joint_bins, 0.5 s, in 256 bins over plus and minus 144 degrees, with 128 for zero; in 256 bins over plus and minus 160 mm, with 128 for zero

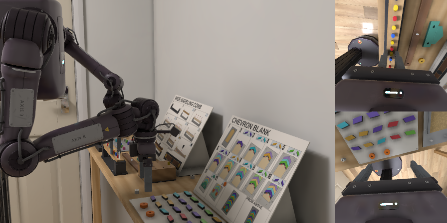R joints -12 1 -19 117 -9 -106 27, 360 -104 124, 0 0 -100, 0 -100 0, 110. L joints 79 89 -120 110 -51 -13 25, 296 431 75, 0 0 -100, 99 16 0, 20. Torso joints 850. Base. Camera 229 -1284 531, 16 97 -17, 99 -17 -1

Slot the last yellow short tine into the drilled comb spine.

128 128 128 128 128 128 128 255 129 129 130 130 125 128 129 45 128 128 128 128
